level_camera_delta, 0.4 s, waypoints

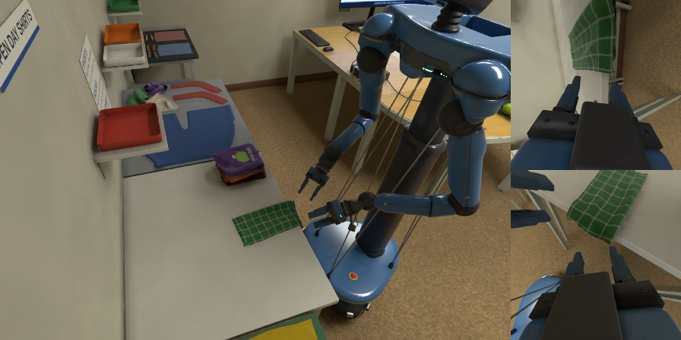R 257 993 913, -52 61 -59, -83 -21 51, 50. L 270 981 761, -88 48 -7, 48 88 -6, 56. Base. Camera 1023, 2 68 73, 100 -3 0

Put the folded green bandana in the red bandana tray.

R491512497510479550500 L504517513501496521500 B500500500
